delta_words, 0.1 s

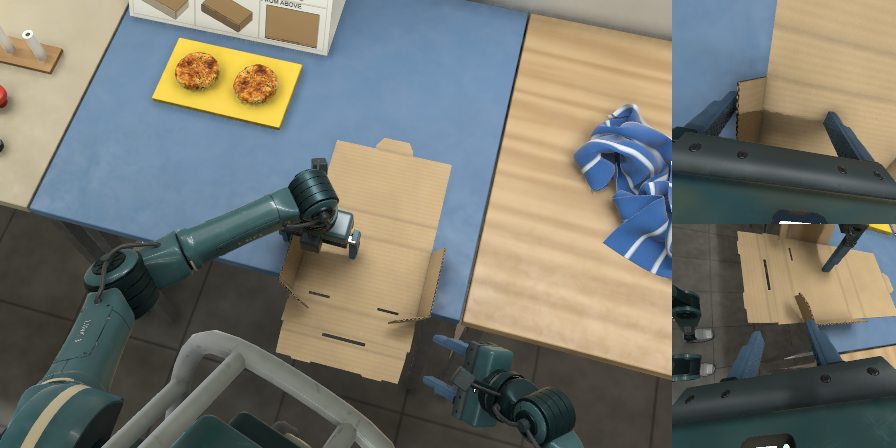R 123 1102 257, -57 66 50, 24 -45 86, 55. L -62 1168 481, 0 100 4, 96 1 -28, 109. Base. Camera 1184, -3 91 40, 100 3 0

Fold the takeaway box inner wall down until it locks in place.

R left 3 down 14 near 5 tipaway 7 ccw 2 L left 1 down 12 near 1 tipaway 1 tipleft 2 open 1 B500500500
